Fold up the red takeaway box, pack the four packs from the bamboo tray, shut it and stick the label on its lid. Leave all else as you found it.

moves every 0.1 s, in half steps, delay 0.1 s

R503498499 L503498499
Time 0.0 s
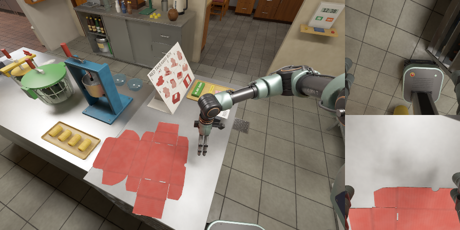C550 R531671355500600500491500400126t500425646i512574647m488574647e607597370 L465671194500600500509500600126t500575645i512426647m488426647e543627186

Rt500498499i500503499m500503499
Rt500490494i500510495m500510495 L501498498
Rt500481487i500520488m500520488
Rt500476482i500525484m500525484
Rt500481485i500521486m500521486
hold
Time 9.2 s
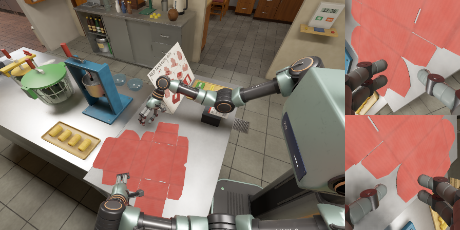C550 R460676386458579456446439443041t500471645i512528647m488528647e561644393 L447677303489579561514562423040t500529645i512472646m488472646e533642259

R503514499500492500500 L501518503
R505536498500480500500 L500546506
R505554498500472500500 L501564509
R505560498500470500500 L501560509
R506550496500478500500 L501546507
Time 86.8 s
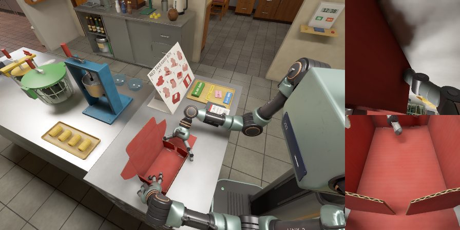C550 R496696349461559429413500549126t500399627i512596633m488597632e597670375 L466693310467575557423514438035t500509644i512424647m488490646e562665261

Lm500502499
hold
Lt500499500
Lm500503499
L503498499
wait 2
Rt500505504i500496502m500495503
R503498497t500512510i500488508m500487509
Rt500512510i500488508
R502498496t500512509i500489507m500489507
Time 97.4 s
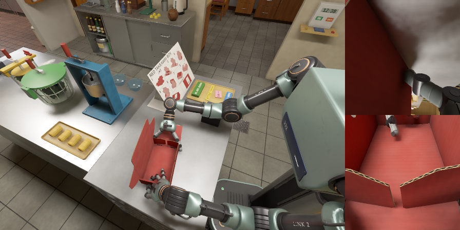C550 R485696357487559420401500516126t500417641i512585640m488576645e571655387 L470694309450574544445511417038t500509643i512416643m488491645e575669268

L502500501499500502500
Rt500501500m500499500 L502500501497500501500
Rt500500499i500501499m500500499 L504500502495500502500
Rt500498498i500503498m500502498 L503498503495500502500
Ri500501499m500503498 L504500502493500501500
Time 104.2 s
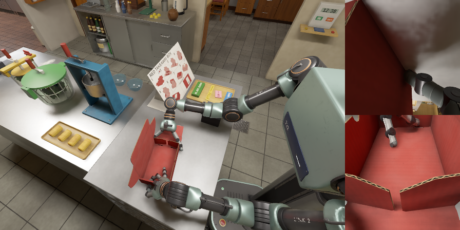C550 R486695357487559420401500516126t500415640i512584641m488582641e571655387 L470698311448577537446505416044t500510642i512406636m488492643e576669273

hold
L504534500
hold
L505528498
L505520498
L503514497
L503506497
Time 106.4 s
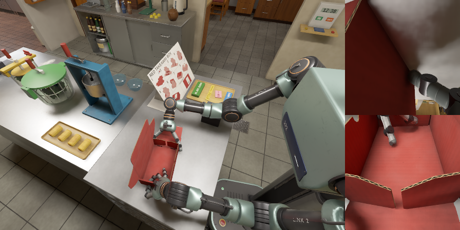C550 R485695357487559420401500516126t500416641i512583641m488583641e571655387 L470697310448577538445504417049t500516641i512410639m488489643e577669273

Lt500506502m500498500
Lt500506502i500502501m500497501
Lt500503501m500496501
Li500502501
Rt500496497i500503498m500504498 L503496499t500500502i500514506m500494503
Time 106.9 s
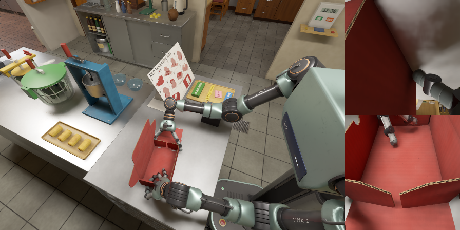C550 R485695357487559420401500516126t500416641i512583641m488583641e571655387 L470697310448577538445504417056t500522643i512413640m488486643e577669273

R502498501t500491493i500509494m500509494 L503486499t500499502i500513506m500495503
R503498503i500508494m500509494 L502474496503500499500m500496503
L504458495509498493500t500499500i500509503m500500501
R506496507 L508448492519498486500t500499500i500506501m500499500
R516488530500508500500 L508440492523496481500i500513500
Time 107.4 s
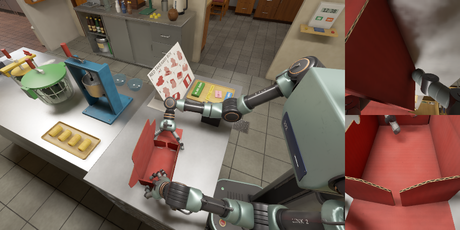C550 R486695358487559420401500516126t500407634i512591635m488591636e571655387 L471691310450577541446509417050t500521645i512427646m488481646e575669272

R526480552500514500500 L508436490526494478500i500512500
R522484541500510500500 L512436492526494478500i500511500m500499501
L512440492525496480500i500512500
L507462494516498487500i500512500
Li500512500
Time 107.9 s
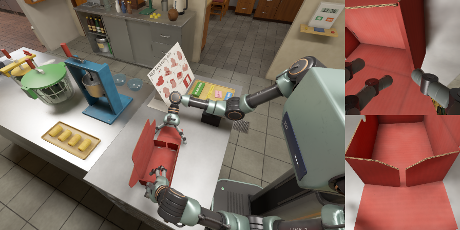C550 R489693366482559421403500523126t500407634i512592635m488592635e577658392 L473675308462574556454537420042t500521645i512445647m488479647e566667261

Li500512500
Li500512500
Li500512500
Li500512500
Li500512500
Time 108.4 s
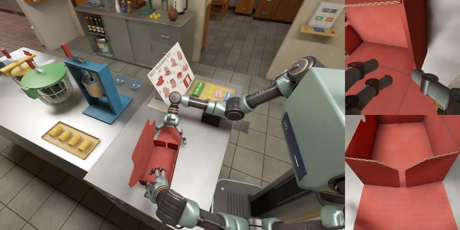C550 R489693366482559421403500523126t500407634i512592635m488592635e577658392 L473675308463573557454538420034t500521645i512460647m488479647e565667260

Li500512500
Li500512500
R503496503501498503500t500505504i500496503m500497501 L503498499501498498500i500503500m500501499
R508490523504492510500t500513509i500488508m500490507 L506496500503490488500t500501501
R515484543507484516500t500513509i500489508m500487508 L513494501505482476500t500502501i500499500m500499500
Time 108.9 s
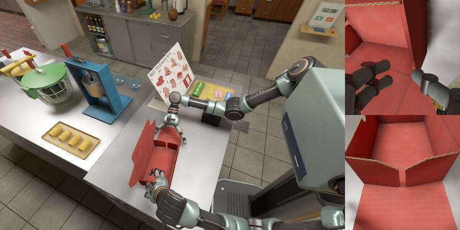C550 R489692367482559421402499522126t500409635i512590636m488591636e577658392 L473675308463574557456540419026t500521645i512476647m488480647e565667260

R517480554509480519500t500514509i500489508m500489508 L516492502506480470500t500503500i500502500m500497500
R516480556509480519500t500512505i500490506m500488507 L516492502506478470500
R517480554509480521500t500511503i500488505m500489505 L517494501506478470500
R517482553509478521500t500508501i500487503m500488503 L517494501507478468500
R517480553509478519500t500503500i500490501m500489501 L515494500507478468500
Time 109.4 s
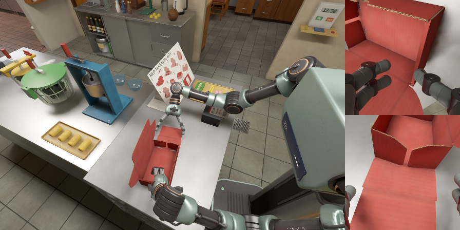C550 R493688381485562423402480503126t500429646i512573646m488573646e578656400 L477674308473579554485552416030t500524645i512477647m488478646e562665262

R517480554509480519500i500488500m500488500 L515494500507478468500
R516482550509480519500t500502500i500489500m500489500 L515496500506478470500
R515484547511478522500t500509500i500489500m500489500 L516496502506478470500
R511488537509478521500t500510500i500489500m500489500 L516496502506478470500
R510492528509480519500t500510500i500489500m500489500 L514496502507478468500
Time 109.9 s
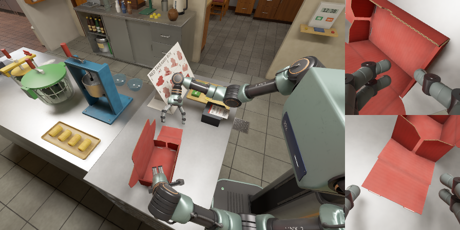C550 R496684395487566426409462482104t500436646i512556647m488556647e578652409 L481673309485582555518557420030t500524645i512477647m488477646e559664262

R509494521509480519500t500508500i500489500m500489500 L514498502507478468500
R508498518511480520500t500508500i500489500m500489500 L514500502506478470500
R507498516511480520500t500508500i500489500m500489500 L514500502506478470500
R507500514509480521500t500509500i500488500m500488500 L514500502506478470500
R506500511509478521500t500509500i500488500m500488500 L516500502506478470500
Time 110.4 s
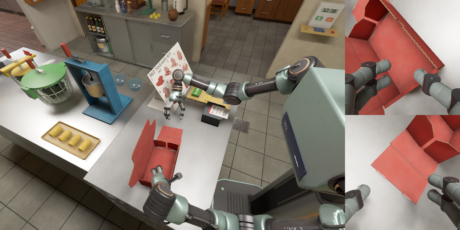C550 R498683401489571430423449462075t500448646i512540647m488540647e578650412 L485673310497582558550551430030t500524645i512477647m488477646e556662262

R504502510509480519500t500510500i500490500m500489500 L516502504506480470500
R503500508509480519500t500509500i500495500m500495500 L514504503506478470500
R505502509509480519500t500509500i500496500m500496500 L514504503507478468500
R505502509511478522500t500511500 L516506504507478468500
R505502509509480521500t500501499 L515504506506478470500
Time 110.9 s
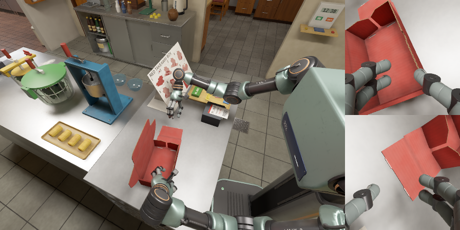C550 R499685404488574434442441444051t500462646i512529647m488529647e579650413 L489674311508578563575537445030t500524645i512477647m488477646e555662260

R506502507509480519500t500505499i500495499m500495499 L515506506506478470500
R506502507509480519500i500499499m500499499 L515506506506478470500
R503502508511478522500t500508499i500497499m500497499 L515506506507478468500
R505502509511480522500t500503500i500502500m500502500 L514506503506478470500
R505502509509480519500t500502500i500499500m500499500 L516506504506478470500
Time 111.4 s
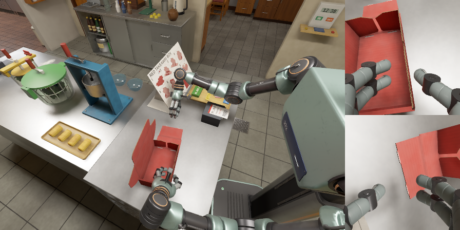C550 R499686406486577438466438430040t500469645i512526646m488526646e581651413 L492676314516570569592515464030t500524645i512477647m488477646e556662259

R506502507508482516500t500501501i500502501m500502501 L515506506507480473500
R503500503506488511500t500501500 L509504504505486483500
Ri500502500
R501498498i500501500m500501500
hold
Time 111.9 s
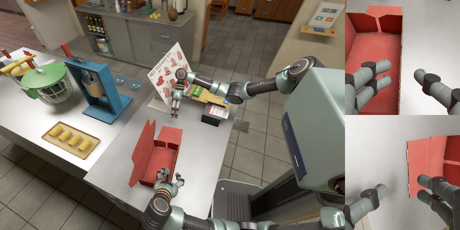C550 R500687408485579441480439423040t500471645i512528647m488528647e582651414 L494677315518565574597500476030t500524645i512477647m488477646e558664257

hold
hold
hold
L502496496
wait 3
L504508502t500495500i500505500m500504500
L505518504
L506524507i500506500m500504500
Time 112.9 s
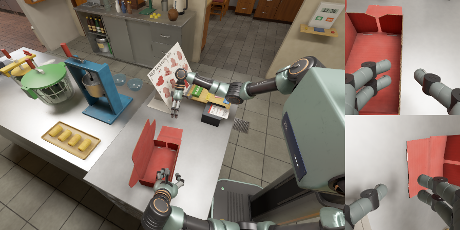C550 R500687408485579441480439423040t500471645i512528647m488528647e582651414 L494678315518565574597501476029t500523645i512477647m488478646e559664257

L504522506t500495500i500506500m500505500
L504520506t500496500i500506500
L505520504t500495500i500506500m500504500
L505522504t500495500i500506500m500505500
L503520503t500496500i500506500
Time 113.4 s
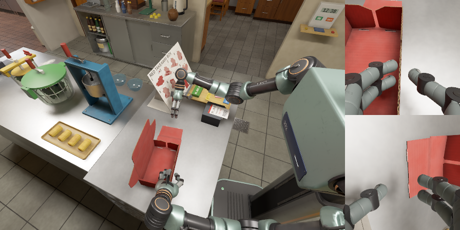C550 R500687408485579441480439423040t500471645i512528647m488528647e582651414 L495684317518565574597501476014t500516645i512486647m488484646e561665258

L503512503t500496500i500506499m500505500
Lt500495500i500506499m500505500
Li500505500m500505500
Lt500495500m500505500
Lt500501500i500500499m500505500
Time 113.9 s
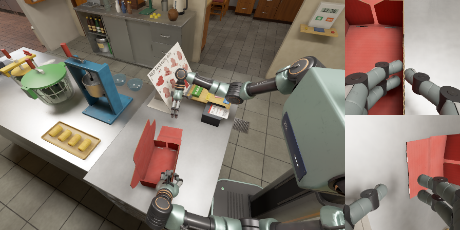C550 R500687408485579441480439424040t500471645i512528647m488528647e582651414 L495687317518565574597501476001t500510646i512493647m488491647e562665259

Lt500495498i500505498m500503499
Lt500487493i500512494m500508496
Lt500478488i500517492m500513493
L502498501t500477487i500518491m500515492
L505496513i500518491
